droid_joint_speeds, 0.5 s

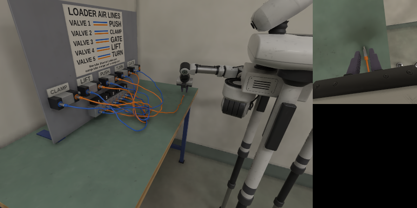R joints 101 98 -85 117 70 -95 97, 575 -400 54, 6 -49 -87, -99 -12 0, 22. Torso joints 563. Base. Camera 304 758 503, 36 -82 -44, -91 -41 2

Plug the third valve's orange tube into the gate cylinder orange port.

[-0.04, -0.10, -0.14, 0.00, -0.14, 0.02, 0.11, 0.80, 0.001, 0.000, 0.000, 0.000]
